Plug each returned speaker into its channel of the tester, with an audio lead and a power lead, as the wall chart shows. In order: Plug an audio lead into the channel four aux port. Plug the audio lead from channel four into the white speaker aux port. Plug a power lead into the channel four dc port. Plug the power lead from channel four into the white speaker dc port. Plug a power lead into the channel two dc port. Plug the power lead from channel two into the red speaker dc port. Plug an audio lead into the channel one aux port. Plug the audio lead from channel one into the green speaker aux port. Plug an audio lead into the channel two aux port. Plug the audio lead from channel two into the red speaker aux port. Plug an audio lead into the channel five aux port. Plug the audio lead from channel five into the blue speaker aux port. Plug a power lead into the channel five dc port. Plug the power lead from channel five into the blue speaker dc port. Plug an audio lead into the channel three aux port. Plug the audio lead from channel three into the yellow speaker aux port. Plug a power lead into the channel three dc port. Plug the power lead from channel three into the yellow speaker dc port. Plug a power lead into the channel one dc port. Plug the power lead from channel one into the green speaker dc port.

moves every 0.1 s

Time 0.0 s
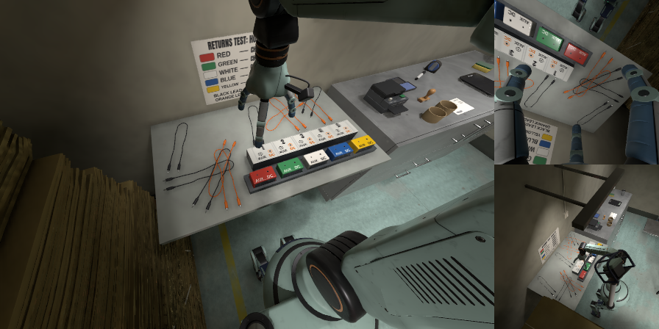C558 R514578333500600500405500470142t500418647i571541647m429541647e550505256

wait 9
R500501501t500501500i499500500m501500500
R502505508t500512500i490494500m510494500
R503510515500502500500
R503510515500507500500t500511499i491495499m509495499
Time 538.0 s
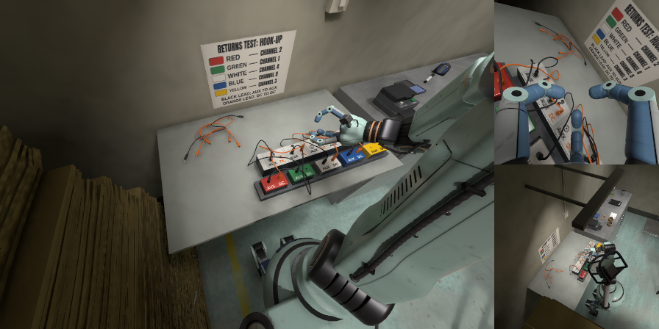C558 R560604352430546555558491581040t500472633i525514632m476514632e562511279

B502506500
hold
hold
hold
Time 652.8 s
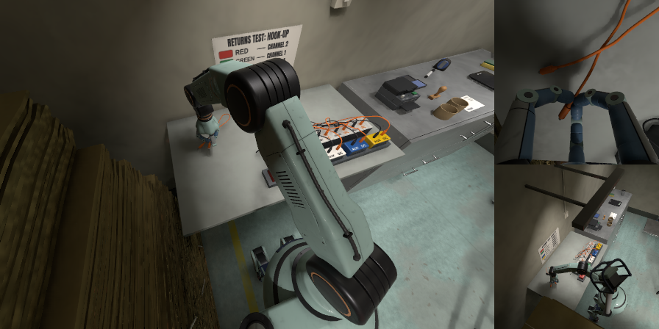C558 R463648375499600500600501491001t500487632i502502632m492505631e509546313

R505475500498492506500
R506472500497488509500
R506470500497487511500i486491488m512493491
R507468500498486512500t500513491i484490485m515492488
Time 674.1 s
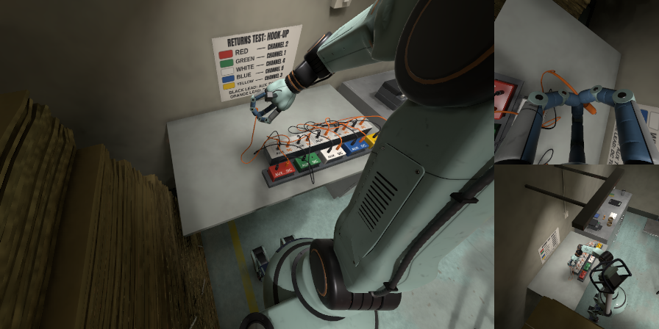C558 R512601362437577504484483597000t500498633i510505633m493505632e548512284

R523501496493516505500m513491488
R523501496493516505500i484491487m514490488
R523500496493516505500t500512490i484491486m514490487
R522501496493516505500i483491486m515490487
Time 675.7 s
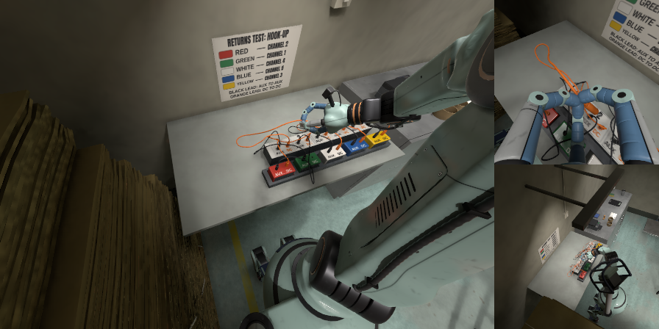C558 R551603356432558544569531566000t500499632i510505633m494506632e556509276

R512502498497509505500i473486472
hold
hold
R500500500t500520481
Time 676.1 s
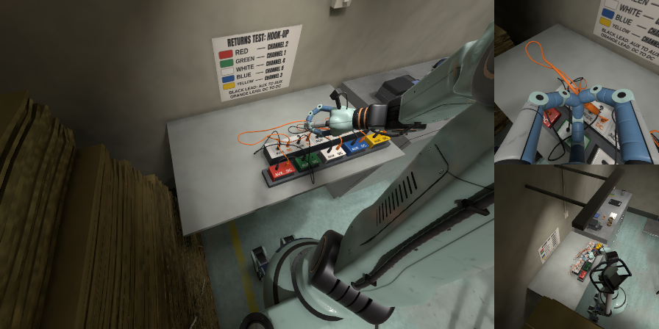C558 R554603356433556548572536559000t500499632i510505633m494506632e557509276

hold
R502500499499501500500
R509502498498507503500
R517504497496513507500
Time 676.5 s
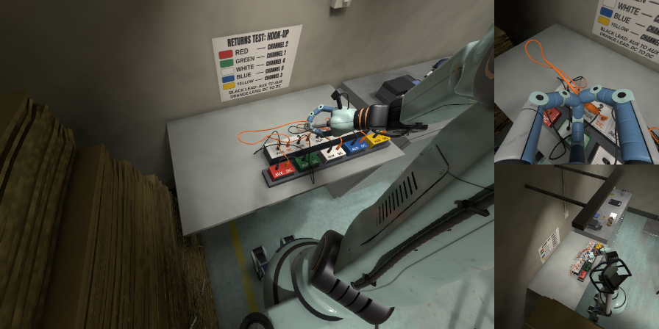C558 R555604355434556550574538556000t500499632i510505633m494506632e557509276

R521505496495515509500
R521506496495515509500
R518509496495515510500
R516512497494514510500
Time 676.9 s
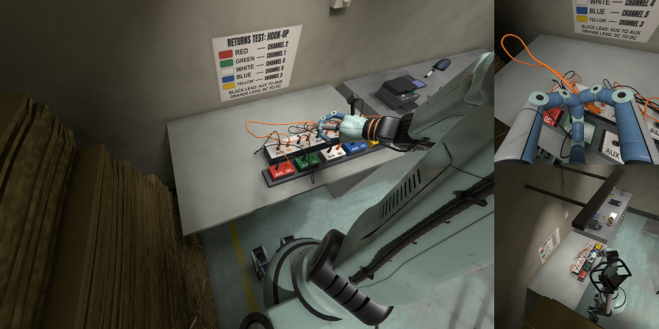C558 R564606354439551560578552535000t500499632i510505633m494506632e561510277

R514516498493513511500
R511518498492512512500
R508520498492511512500
R505520499493510511500
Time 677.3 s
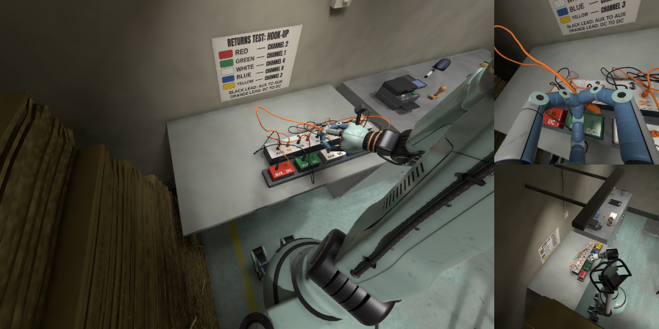C558 R569614353441547566572568515000t500499632i511505633m494506632e567513283

R503519499494509510500
R502518499494508508500
R501519499496504505500
R501519500
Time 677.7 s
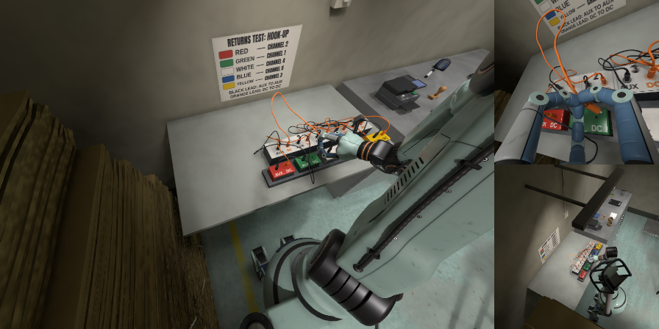C558 R570622353443545568564577502000t500499632i511505633m494506632e573517289

R501512500
R500504500
hold
hold
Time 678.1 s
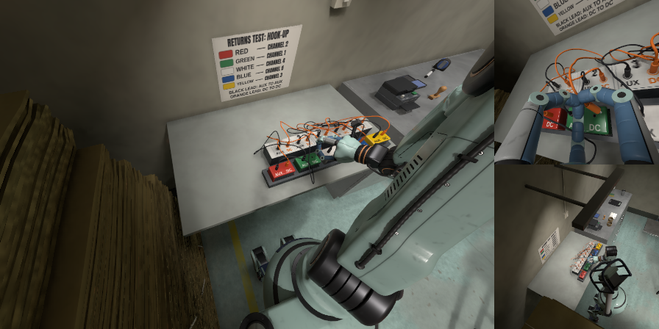C558 R570625353443545568563577502000t500499632i511505633m494506632e575518291

hold
hold
hold
R497500497
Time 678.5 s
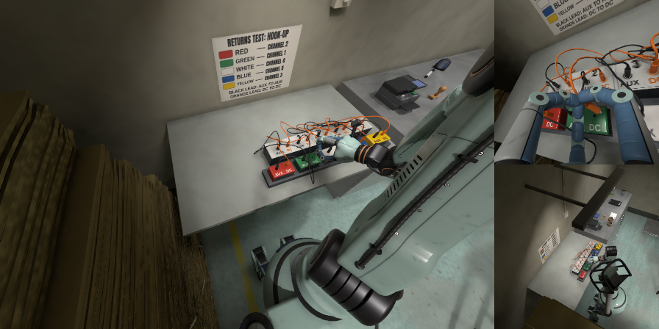C558 R570625353443545568564577502000t500499632i511505633m494506632e575518291

R493501495
R492503494
R492505494
R494508497
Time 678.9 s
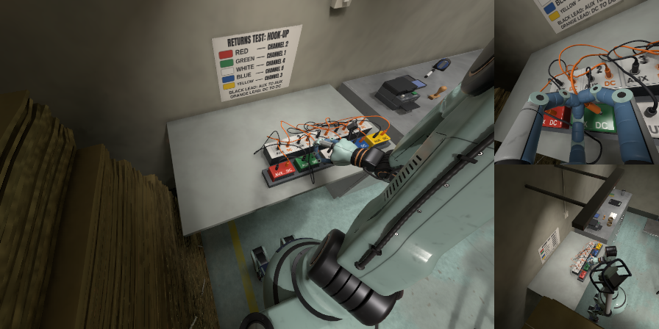C558 R567626351443545568564577502000t500499632i511505633m494506632e575518291

R496511500
R497512501
R497512501
R497511501
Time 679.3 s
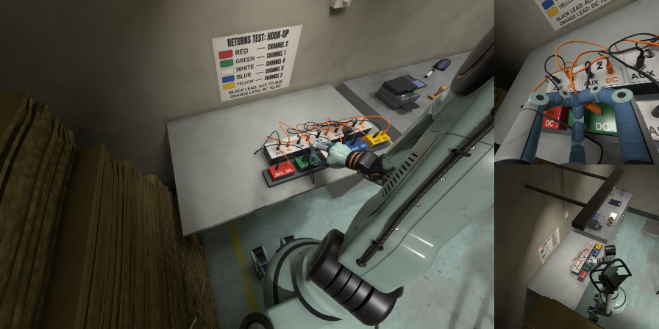C558 R566632351443545568563577502000t500499632i511505633m494506632e577521295

R498510501
R498508501
R498507501
R498506501
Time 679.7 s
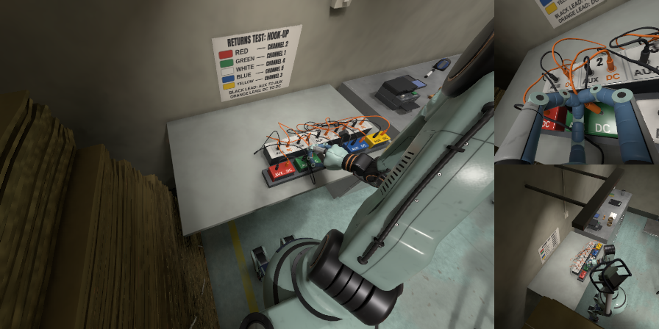C558 R565635352443545568563577502000t500499632i511505633m494506632e579523298

R499504501
R502502500499501501500
R504499499498502502500t500518484i475487476m522484477
R506498499497503503500t500516486i478489479m519486480
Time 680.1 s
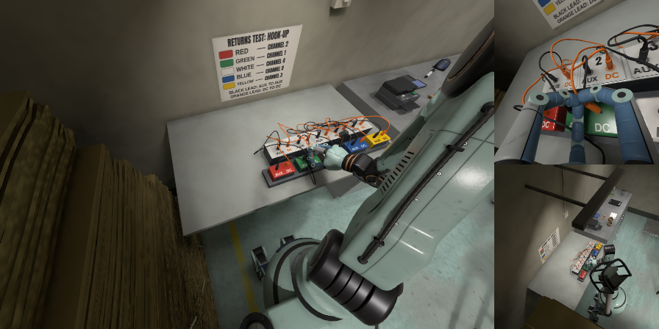C558 R565635352443545568562578499000t500499632i511504633m494506632e579524298

R506499499497503503500t500514488i480490483m517487484
R506499499497502503500t500513489i481491484m516488485
R506499499497502503500i480490483m517488484
R506499499497502503500t500514488i479490482
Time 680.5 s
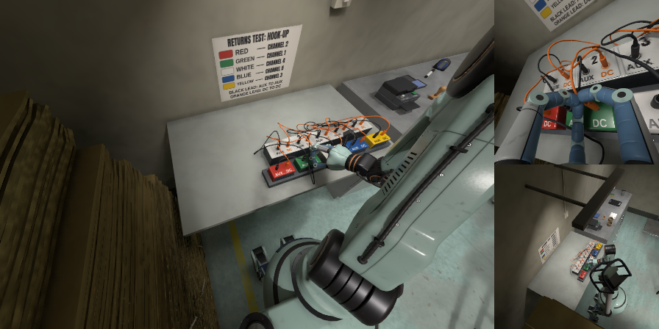C558 R568634351443546568558581494000t500499633i511504634m494506632e580523297

R506500499496502503500t500515487i479490481m518487482
R506500499496502503500i478490480
R506500499497502503500t500516486i478489479m519487481
Ri477489479m520486480
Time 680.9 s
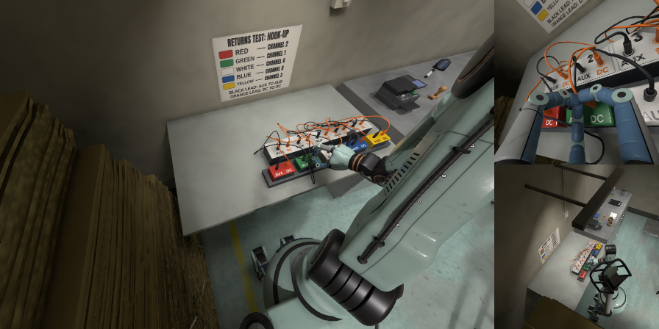C558 R570634351443546568555583489000t500499633i511504634m494506632e581523296

Rt500516485i476489478
R500501500t500517485m521486479
Rt500517484i476488477m521485478
Rt500518484i475488476m521485477
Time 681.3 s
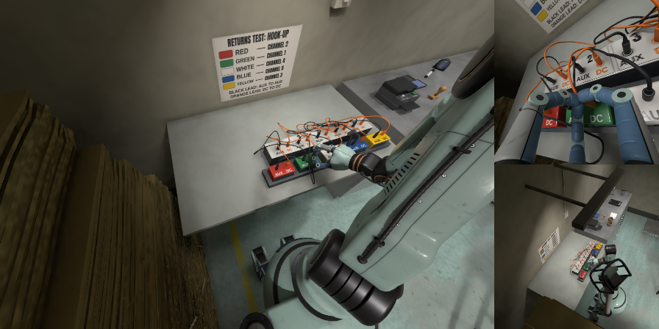C558 R570634351443546568554583489000t500499633i511504633m494506632e581523296

Rt500518483i475488475m522485476
Ri474487475
Rt500519482i474487474m523484475
Ri474487473m523484474
R500503500t500520481i473487472m524484473
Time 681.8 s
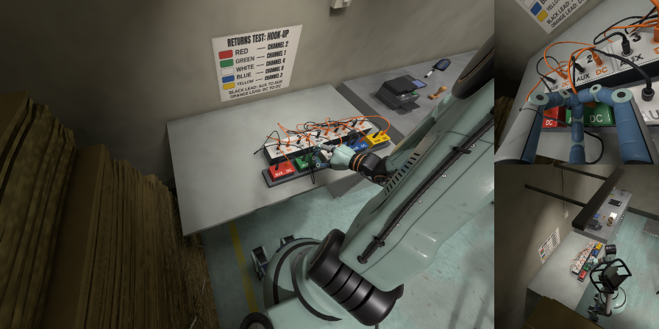C558 R570634351443546568554583489000t500499633i511504633m494506632e581523296

R500505500i473486472
R500507500t500520480m524483472
R500508499
R500508499
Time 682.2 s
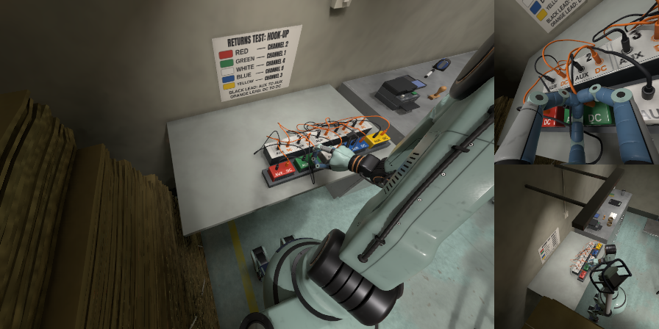C558 R570636351443546568554583489000t500498633i511503633m494505632e582524297

R500508500i473487472
R500507501
R500506500
R500506500
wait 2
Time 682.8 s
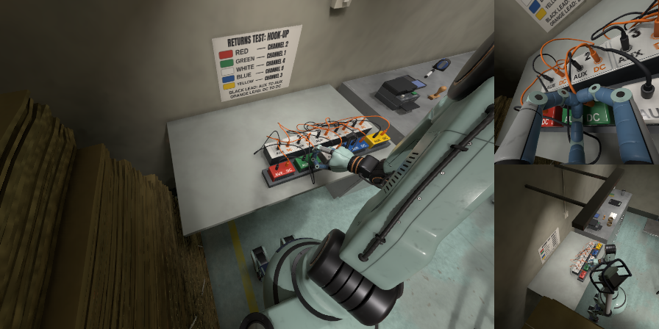C557 R571637351443546568555583489000t500497633i511502633m494505632e583525298

R499503500t500520482i474489474m523486474
R499501500t500506492i486495486m511493487
R500500500t500486500i504505497m492503498
Rt500478501i513511500m482509500
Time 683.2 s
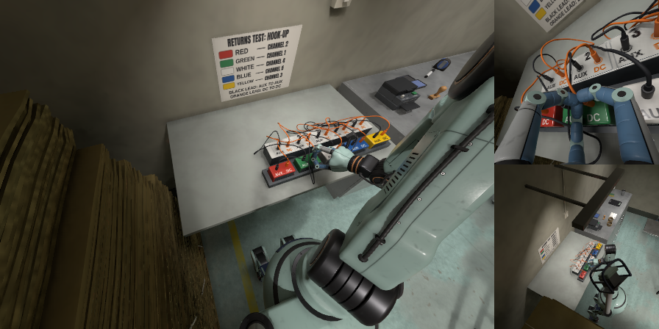C558 R570637351443547568555583489001t500495631i513502632m493504630e583525298

Rt500475503i513514501m483510502
Rt500482502i512510502
Rt500493500i505504501
R500499499t500500499i501500500
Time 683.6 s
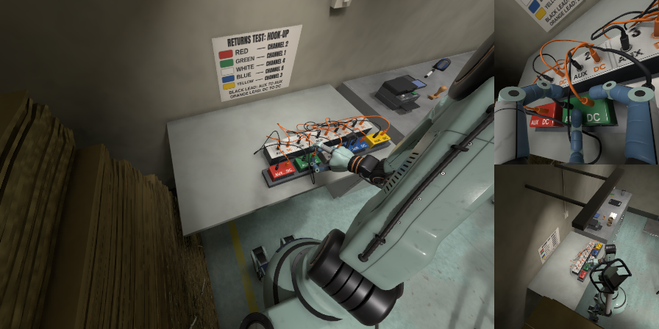C558 R570637351443546568554583489041t500470634i525515633m477514632e583525298

R503495496
R506489493
R508483491
R509478490
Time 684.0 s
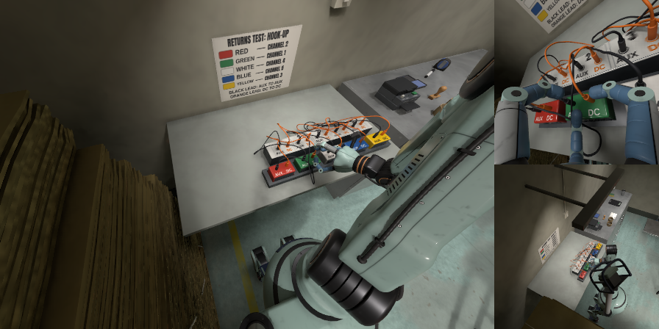C558 R572632348443546568554583489040t500472633i525514633m476514633e582522294

R509470490
R507463492
R504457495
R503455498
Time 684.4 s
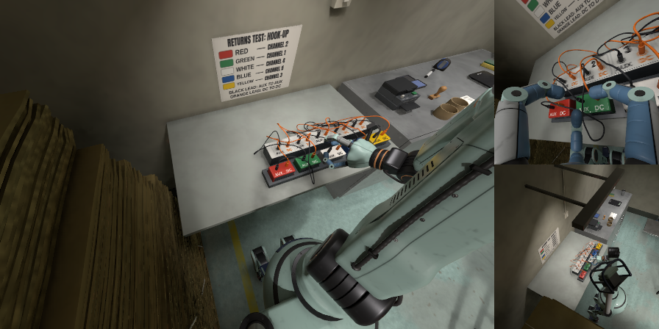C558 R575620345443547568554583488040t500472633i525514633m476514633e572513282

R502457499
R501462500
R500468501
R500475501
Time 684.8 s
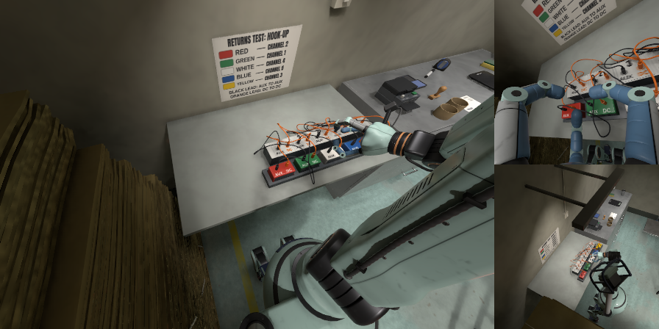C558 R576600344443547568555583488040t500472633i525514633m476514633e560508272

R500486500
hold
hold
hold
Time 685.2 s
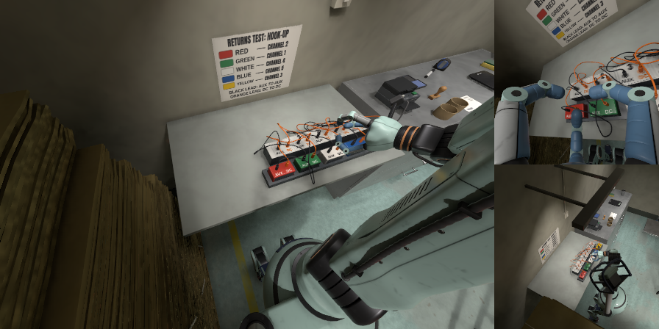C558 R576597344443547568554583489040t500472633i525514633m476514633e558508270

hold
R508495500500501500500
R517489500
R524484499
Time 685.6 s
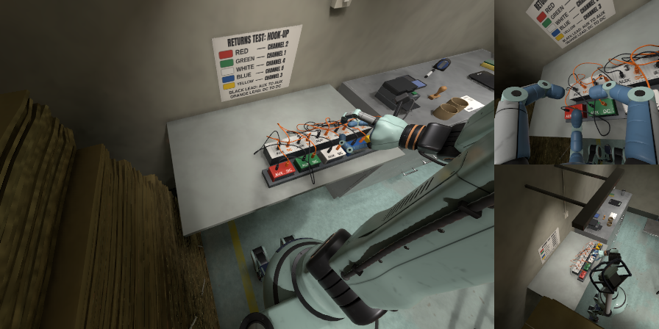C558 R578595344443547568554583488040t500472633i525514633m476514633e559508270

R529481499
R534477499
R538474499
R539473499
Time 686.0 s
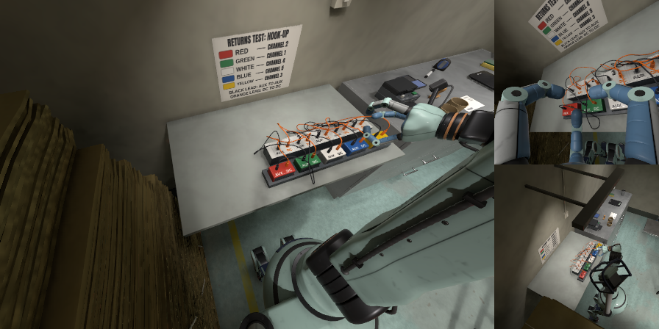C558 R594585343443547568554583488040t500472633i525514633m476514633e563508271

R537475500
R533478500
R528482499
R522486499
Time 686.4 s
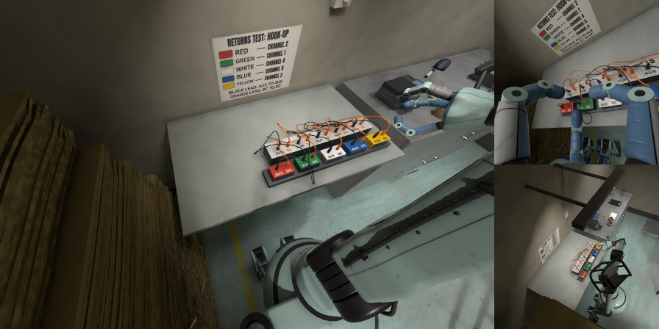C558 R606576343443547568554583488040t500472633i525514633m476514633e570510272

R516489500
R508494500
hold
R500500500
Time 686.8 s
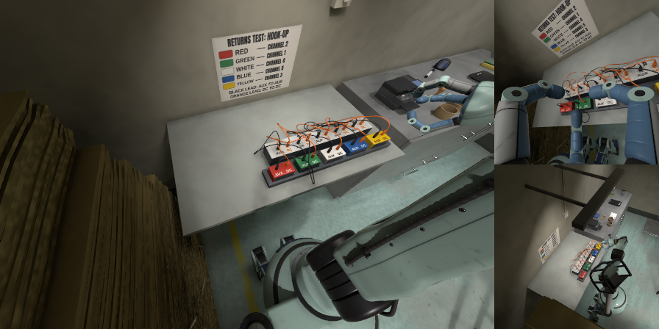C558 R612572342443547568554583488040t500472633i525514633m476514633e573510272

hold
hold
hold
hold
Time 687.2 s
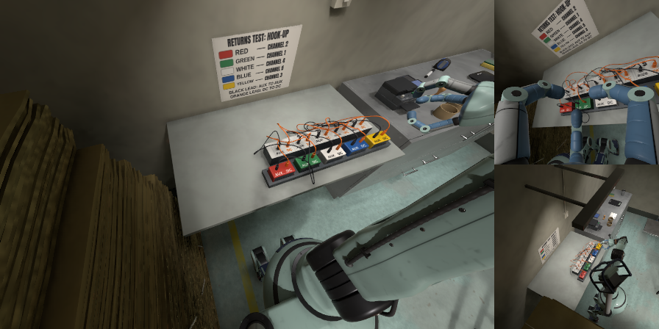C558 R612572343443547568554583488040t500472633i525514633m476514633e573510272

hold
hold
hold
hold
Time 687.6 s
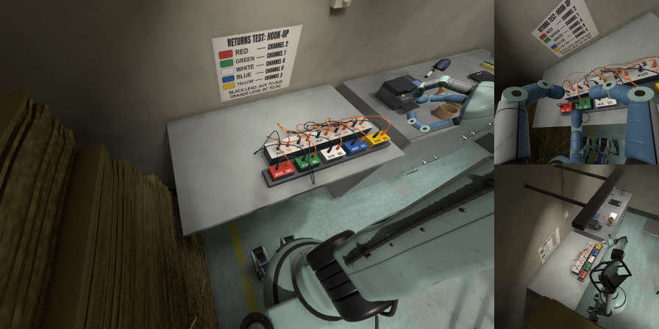C558 R612572343443547568554583488040t500472633i525514633m476514633e573510272

done
